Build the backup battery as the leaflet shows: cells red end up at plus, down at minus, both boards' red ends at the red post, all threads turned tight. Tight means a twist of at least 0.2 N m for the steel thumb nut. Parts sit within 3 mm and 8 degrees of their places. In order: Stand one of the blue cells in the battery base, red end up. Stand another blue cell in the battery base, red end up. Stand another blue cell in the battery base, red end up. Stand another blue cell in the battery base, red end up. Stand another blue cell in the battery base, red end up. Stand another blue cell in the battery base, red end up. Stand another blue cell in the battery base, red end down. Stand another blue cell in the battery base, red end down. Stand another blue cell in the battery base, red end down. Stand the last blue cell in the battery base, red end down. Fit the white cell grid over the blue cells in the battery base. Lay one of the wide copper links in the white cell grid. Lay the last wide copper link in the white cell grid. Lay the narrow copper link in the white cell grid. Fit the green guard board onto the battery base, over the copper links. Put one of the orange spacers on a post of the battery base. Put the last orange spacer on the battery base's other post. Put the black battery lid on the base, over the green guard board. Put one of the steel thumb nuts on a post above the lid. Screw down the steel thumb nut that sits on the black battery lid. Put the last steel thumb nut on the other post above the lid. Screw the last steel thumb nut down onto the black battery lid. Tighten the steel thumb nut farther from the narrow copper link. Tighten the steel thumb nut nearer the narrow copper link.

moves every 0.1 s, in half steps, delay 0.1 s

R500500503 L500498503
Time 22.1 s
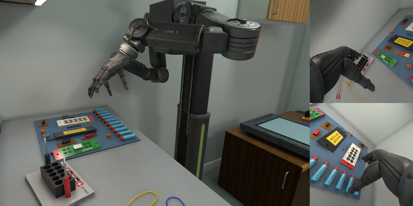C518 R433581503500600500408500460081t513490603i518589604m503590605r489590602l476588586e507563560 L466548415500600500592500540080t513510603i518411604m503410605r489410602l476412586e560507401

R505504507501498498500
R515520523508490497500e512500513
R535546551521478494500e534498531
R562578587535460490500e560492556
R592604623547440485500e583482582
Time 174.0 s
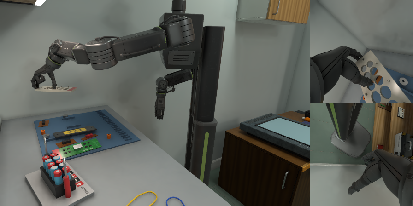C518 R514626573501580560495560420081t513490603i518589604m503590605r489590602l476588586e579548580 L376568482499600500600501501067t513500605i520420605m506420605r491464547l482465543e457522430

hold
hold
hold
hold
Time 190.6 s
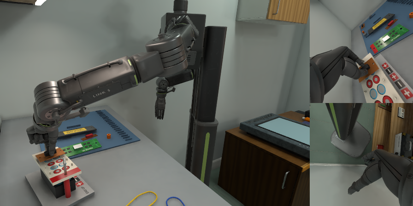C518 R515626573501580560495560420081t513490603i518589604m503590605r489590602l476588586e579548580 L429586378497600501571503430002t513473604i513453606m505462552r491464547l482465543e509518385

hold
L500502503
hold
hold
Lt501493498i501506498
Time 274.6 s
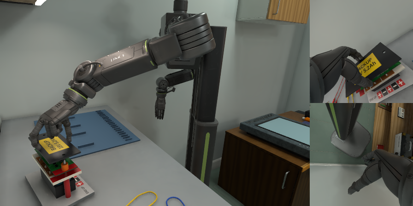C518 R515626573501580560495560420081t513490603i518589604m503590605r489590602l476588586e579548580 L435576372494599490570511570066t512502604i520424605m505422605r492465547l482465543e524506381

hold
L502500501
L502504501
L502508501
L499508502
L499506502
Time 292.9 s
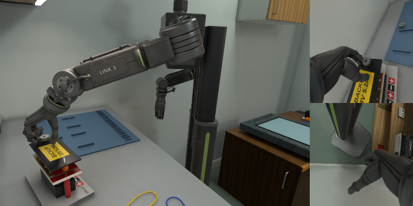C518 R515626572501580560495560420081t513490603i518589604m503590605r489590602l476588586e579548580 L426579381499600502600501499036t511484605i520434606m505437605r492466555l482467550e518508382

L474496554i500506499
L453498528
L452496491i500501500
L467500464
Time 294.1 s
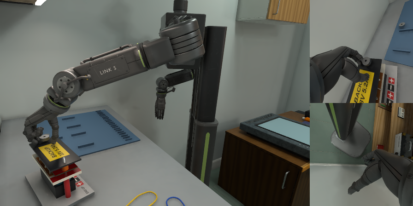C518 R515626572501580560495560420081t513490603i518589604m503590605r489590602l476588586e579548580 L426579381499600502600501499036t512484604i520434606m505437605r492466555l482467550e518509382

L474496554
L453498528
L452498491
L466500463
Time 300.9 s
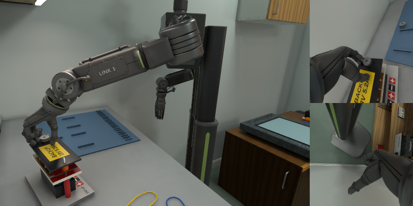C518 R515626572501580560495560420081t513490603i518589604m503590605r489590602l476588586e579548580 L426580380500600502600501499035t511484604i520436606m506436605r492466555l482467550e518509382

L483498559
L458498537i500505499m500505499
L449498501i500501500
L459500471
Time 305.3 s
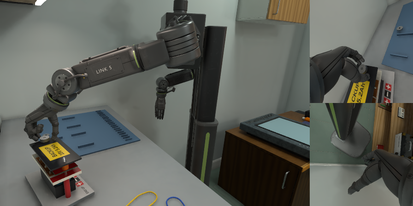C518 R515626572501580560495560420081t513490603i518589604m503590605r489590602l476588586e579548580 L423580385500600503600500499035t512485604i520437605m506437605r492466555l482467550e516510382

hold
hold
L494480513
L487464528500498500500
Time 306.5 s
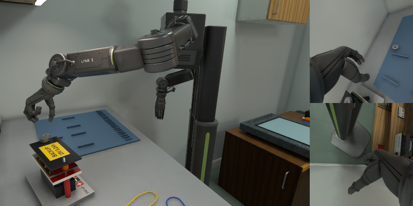C518 R515626573501580560495560420081t513490603i518589604m503590605r489590602l476588586e579548580 L410575408500600502600500506036t512485604i520437605m506436605r492466555l482467550e502516387

L445556611497492500500
L446564606497492500500
L451572597499492502500
L456576589499494502500
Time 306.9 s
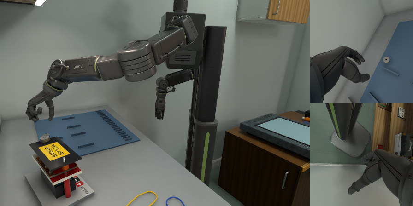C518 R515626573501580560495560420081t513490603i518589604m503590605r489590602l476588586e579548580 L399584427501600501599499511036t512485604i520437605m506436605r492466555l482467550e488525396

L467574569499496502500
L480566548e467534548
L491544526499498502500
L498524511
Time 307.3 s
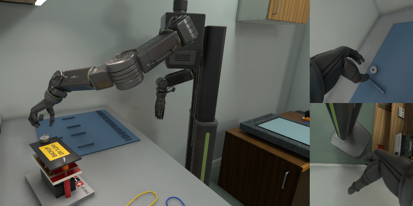C518 R515626573501580560495560420081t513490603i518589604m503590605r489590602l476588586e579548580 L392596439501600500599499514036t512485604i520437605m506436605r492466555l482467550e479533406

hold
hold
hold
hold
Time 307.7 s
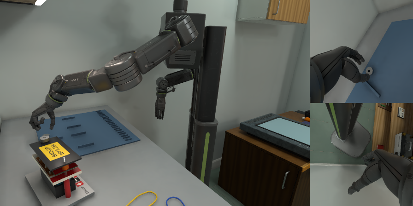C518 R515626573501580560495560420081t513490603i518589604m503590605r489590602l476588586e579548580 L392599441500600500599500515036t512485604i520437605m506436605r492466555l482467550e478534408

hold
hold
L503498500
hold
L503498500
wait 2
L503516500
L503532500
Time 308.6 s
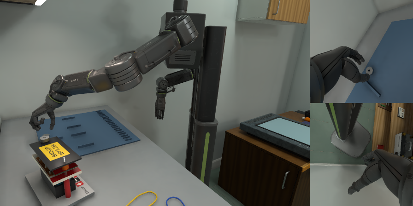C518 R515626573501580560495560420081t513490603i518589604m503590605r489590602l476588586e579548580 L392599441500600500599500515036t512485604i520437605m506436605r492466555l482467550e478534408

L503546500
L503544500
L503532500
hold
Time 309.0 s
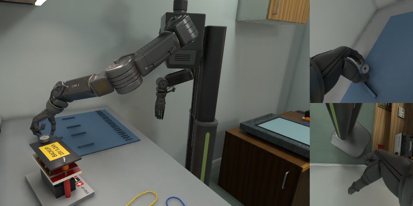C518 R515626573501580560495560420081t513490603i518589604m503590605r489590602l476588586e579548580 L392606440500600500599500515036t512485604i520437605m506436605r492466555l482467550e478536409

hold
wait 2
L502500501t500496500i500505500m500505500
hold
Lt500496500m500505500
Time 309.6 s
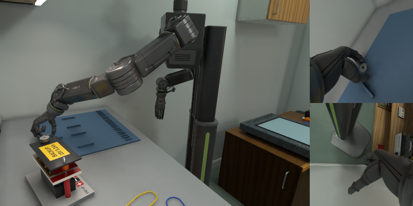C518 R515626573501580560495560420081t513490603i518589604m503590605r489590602l476588586e579548580 L392607440500600500599500515035t512485604i520438605m506437605r492466555l482467550e478538410

Lt500496500i500505500m500505500
Li500505500m500505500
Lt500497500m500505500
Lt500497500i500505500m500505500
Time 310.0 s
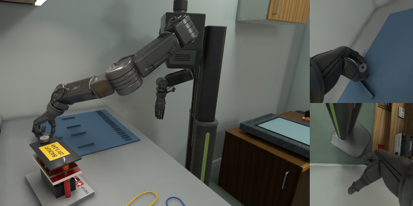C518 R515626573501580560495560420081t513490603i518589604m503590605r489590602l476588586e579548580 L392607440500600500599500515023t513480604i520444605m506444605r492466555l482467550e478538410

Lt500501500i500505500m500501500
Lt500499500i500501500m500501500
Lt501492498i499502499m500504498l500500499
Lt502484496i499504498m499507497r500500497l500500498
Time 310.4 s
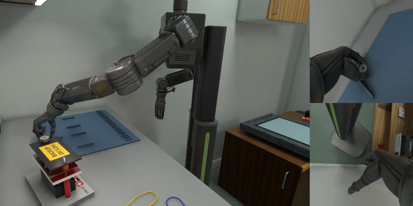C518 R515626573501580560495560420081t513490603i518589604m503590605r489590602l476588586e579548580 L392607441500600500599500515021t512481604i520448606m506446606r492466555l482467550e478538410

L503494500t501486496m499506497l501500498
L502474501t501487497i499506498m499507497l501500498
L503448500r499500498l501500498
L509422489500496500500i499507498r499500498l500500498
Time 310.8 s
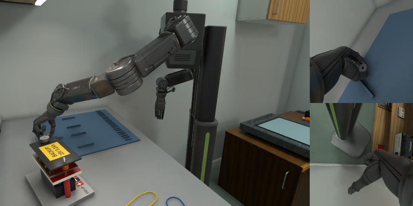C518 R515626573501580560495560420081t513490603i518589604m503590605r489590602l476588586e579548580 L392607440500600500599500515018t513478604i520447605m505447605r492466552l483467548e478537410

L519408474500492500500r500500498l500500498
L540414444501482498500t500486496m500508497r500500498l500500498e537454442
L557428418500474500500t500484496i499507498r500500498e556452432
L572442398501468498500t501482495i499508498m500509497r500500498l500499498
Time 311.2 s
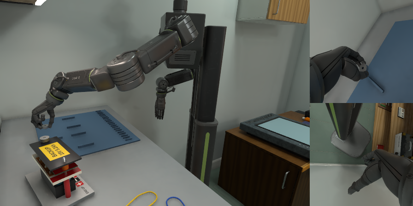C518 R515626573501580560495560420081t513490603i518589604m503590605r489590602l476588586e579548580 L394594437500600500598500518018t513478604i520448605m505447605r492466550l482467546e481532404

L578448388500464500500r500499498
L579450386501464498500t501483495
L580450385498462499500m500510496l500499499
L579450386500464497500
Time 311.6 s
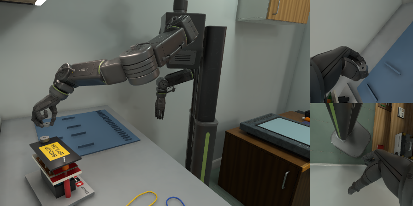C518 R515626573501580560495560420081t513490603i518589604m503590605r489590602l476588586e579548580 L406585420500600500593500536017t513477604i520448605m505447606r492465548l482466544e493525393

L579452386498462499500
L580456385500462497500i498508497r500499499
L582458383500462500500
L582464383500462500500
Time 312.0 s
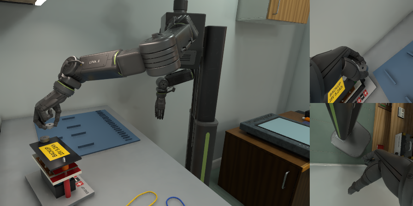C518 R515626573501580560495560420081t513490603i518589604m503590605r489590602l476588586e579548580 L418578402500600500584500554017t513477604i520448605m505447606r492465547l482465543e506517385

L582468383500462500500
L582476383498462499500
L583484382498462499500
L583492382498462499500
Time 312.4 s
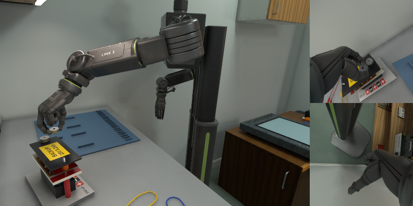C518 R515626573501580560495560420081t513490603i518589604m503590605r489590602l476588586e579548580 L431572383500600500571500571017t513477604i520448605m505447606r492464547l482465543e519508382

L579498386500464500500
L565510408500470500500
L547520433498478499500
L527518462498486499500
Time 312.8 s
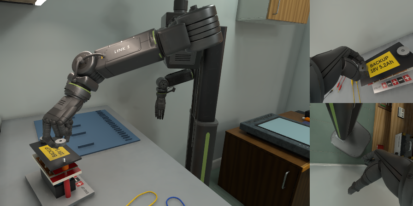C518 R515626573501580560495560420081t513490603i518589604m503590605r489590602l476588586e579548580 L443572366500600500557500582017t513477604i520448605m505447606r492464547l482465543e528501381

L513512482
hold
hold
hold
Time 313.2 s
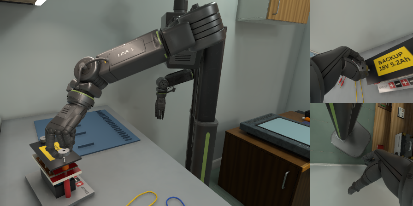C518 R515626573501580560495560420081t513490603i518589604m503590605r489590602l476588586e579548580 L448575359500600500550500587017t513477604i520448605m505447606r492464547l482465543e529500381

hold
hold
L499498504
hold
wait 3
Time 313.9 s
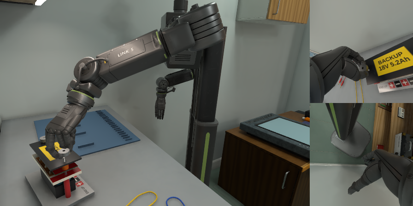C518 R515626573501580560495560420081t513490603i518589604m503590605r489590602l476588586e579548580 L448575359500600500550500587017t513477604i520448605m505447606r492464547l482465543e529501381

L497500503498500499500
L496502505496500499500
L496506505
L497510503
L499514502
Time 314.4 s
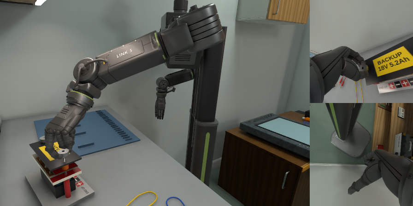C518 R515626573501580560495560420081t513490603i518589604m503590605r489590602l476588586e579548580 L447576360501600498550501587017t513477604i520448605m505447606r492464547l482465543e528501381

L500512503
L500508503
hold
hold
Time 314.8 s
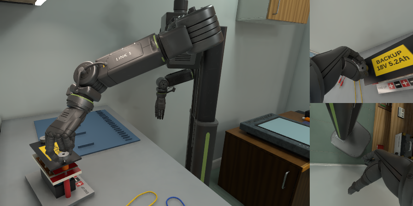C518 R515626573501580560495560420081t513490603i518589604m503590605r489590602l476588586e579548580 L447577360501600498550501587017t512477604i519448605m505447605r492464547l482465543e527502381

hold
hold
L500504503
L500506503
L500508503
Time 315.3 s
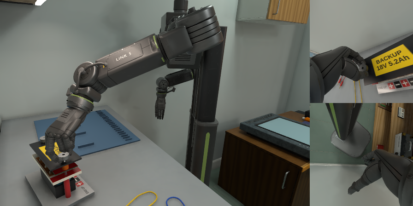C518 R515626573501580560495560420081t513490603i518589604m503590605r489590602l476588586e579548580 L447578360501600498550501587017t512477604i519448605m505447605r492464547l482465543e527502381

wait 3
L499498504t500492498i500504499m500505498
Lt500501500i500501500m500501500
Li500499500m500499500
Lt500502500i500498500m500499500
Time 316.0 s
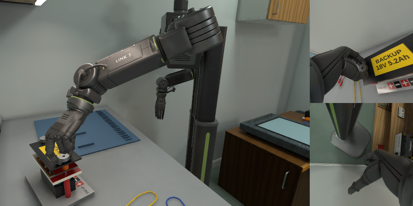C518 R515626573501580560495560420081t513490603i518589604m503590605r489590602l476588586e579548580 L447579359501600498550501587019t512478604i520447605m505446606r492464547l482465543e527502381

L500498503t500502500i500498500m500498500
L503498500t500503500i500497500m500498500
L516498493t501507500i500492500m500491499r500500502l500500502
L532498488t501505500i500492500m500492499r500501503l500501503
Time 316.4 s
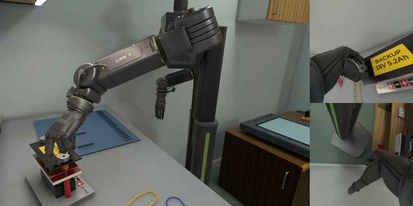C518 R515626573501580560495560420081t513490603i518589604m503590605r489590602l476588586e579548580 L447579360501600498550501586025t512481604i520444605m505443606r492464547l482465543e527502381

L541498495t501503500m500495499r500501506l500501505
L538498511m500499500r500501505
L512498526
L479500534l500500501
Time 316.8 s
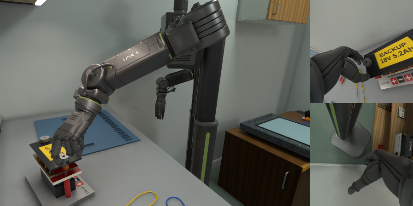C518 R515626573501580560495560420081t513490603i518589604m503590605r489590602l476588586e579548580 L453579359501600498550501587036t512485604i520437605m505436605r492466553l482466548e530499381

L452500538r500500502l500500501
L438500536l501501502
L441500507i501507499
L454498474m501505499
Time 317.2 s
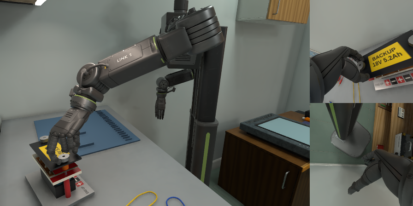C518 R515626572501580560495560420081t513490603i518589604m503590605r489590602l476588586e579548580 L446579363501600498550501587039t513485604i520435605m505432606r492466555l482467549e527502381

L487498454i500501500
L518498452i500499500
L542498460
L552496473
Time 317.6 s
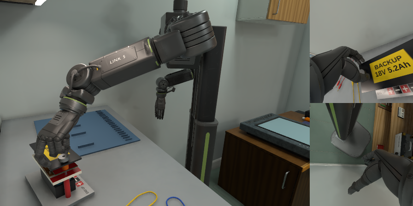C518 R515626573501580560495560420081t513490603i518589604m503590605r489590602l476588586e579548580 L444579357501600498550501586037t515486604i520437605m506437605r492466555l482467550e524505381

L557496501t495497500
L552498529t493493499e537474500
L519500548t497496500
L484500549t500499500
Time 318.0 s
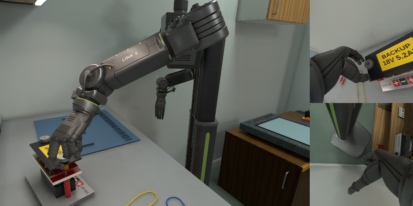C518 R515626573501580560495560420081t513490603i518589604m503590605r489590602l476588586e579548580 L451579357501600498550501587036t513485604i520437605m506437605r492466555l482467550e530500381

L455500546
L441500539
L441500507i501506500
L453500475i500504500
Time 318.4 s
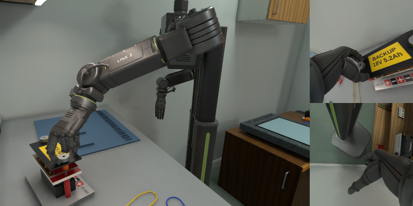C518 R515626572501580560495560420081t513490603i518589604m503590605r489590602l476588586e579548580 L446579363501600498550501587038t512484604i520435605m505432606r492466555l482467550e528503381

L485498456i500501500
L518498455
L542496460
L553496472
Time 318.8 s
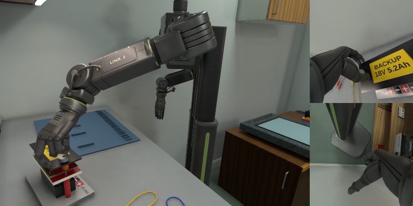C518 R515626573501580560495560420081t513490603i518589604m503590605r489590602l476588586e579548580 L444579358501600498550501586036t515486605i520437605m506437605r492466555l482467550e524505381

L558498500t495498500
L552498529t493494499
L519500548
L484500549t500499500
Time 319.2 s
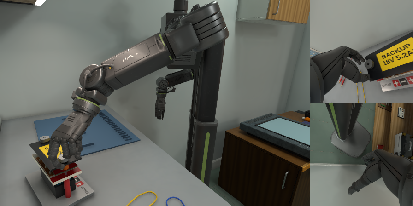C518 R515626572501580560495560420081t513490603i518589604m503590605r489590602l476588586e579548580 L452579358501600498550502587035t512485604i520437605m506437605r492466555l482467550e530500381

L455500546
L439500537
L441500507
L453500475i500503500
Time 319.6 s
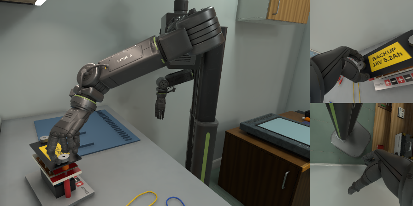C518 R515626572501580560495560420081t513490603i518589604m503590605r489590602l476588586e579548580 L446579363501600498550501587038t512485604i520436605m505432606r492466555l482467550e528503381

L485498456
L516498453
L542498460
L553496472
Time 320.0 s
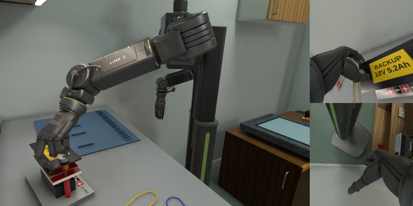C518 R515626573501580560495560420081t513490603i518589604m503590605r489590602l476588586e579548580 L444579358501600498550501586036t515486605i520437605m506437605r492466555l482467550e524505381

L558496500
L552498529t493494499i500499500
L519500548
L484500552t500499500
